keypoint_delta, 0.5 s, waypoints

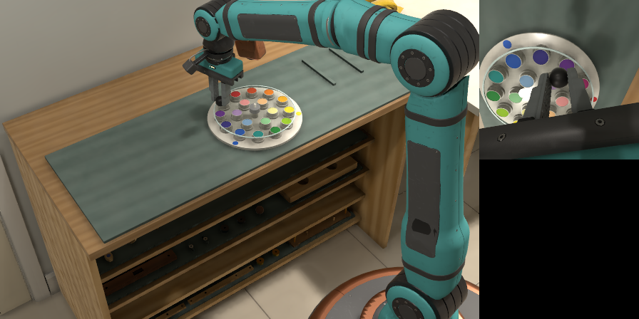R -63 1025 1298, 0 100 0, -80 0 59, 22. Camera 1123, -1 69 72, 100 2 0

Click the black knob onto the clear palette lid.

R585508521484499514520499488
